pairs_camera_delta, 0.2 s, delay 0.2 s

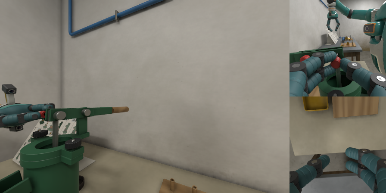R 335 -5 78, -1 100 1, 44 0 90, 24, tips 0 -21 146, 12 20 147, -12 20 147. L -240 41 238, 94 -8 -32, -31 13 -94, 4, tips 0 11 145, 12 -10 147, -12 -10 146. Base. Head 25 0. Camera 355, 0 -100 0

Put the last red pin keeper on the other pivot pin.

R: position x=+0 y=+0 z=+0 grip=-1 thumb thumb_x=+0 thumb_y=+0 thumb_z=-1 index index_x=+0 index_y=+0 index_z=+0 middle middle_x=+0 middle_y=+0 middle_z=+0 | L: position x=+3 y=+0 z=+0 rotation rx=+0.2 ry=+0.1 rz=+0.2 grip=-4 thumb thumb_x=+0 thumb_y=-11 thumb_z=-5 index index_x=+0 index_y=+10 index_z=-4 middle middle_x=+0 middle_y=+9 middle_z=-4 | base forward=+0 left=+0 turn_left=+0.0 | head pan=-0.1 tilt=+0.1
